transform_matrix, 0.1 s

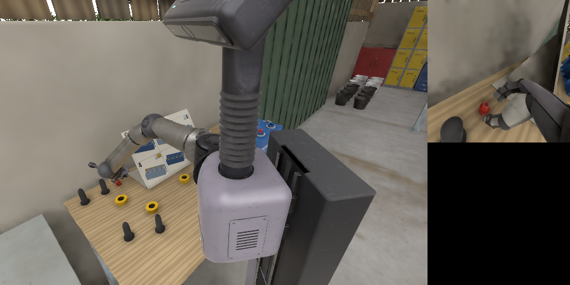R 482 -550 50, 38 -26 -89, -57 -82 -1, 36, tips 12 15 105, 20 63 105, 5 63 105, -8 34 56. Base. Camera 144 309 713, -14 -85 -50, -99 16 0
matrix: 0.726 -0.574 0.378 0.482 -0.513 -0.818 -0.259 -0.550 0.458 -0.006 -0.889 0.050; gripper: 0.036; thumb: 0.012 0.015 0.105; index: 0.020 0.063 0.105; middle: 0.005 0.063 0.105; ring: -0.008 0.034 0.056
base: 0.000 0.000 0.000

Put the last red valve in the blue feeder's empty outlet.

matrix: 0.726 -0.574 0.378 0.487 -0.512 -0.819 -0.260 -0.559 0.458 -0.005 -0.889 0.035; gripper: 0.027; thumb: 0.012 0.020 0.105; index: 0.020 0.058 0.105; middle: 0.005 0.059 0.105; ring: -0.008 0.034 0.055
base: 0.000 0.000 0.001
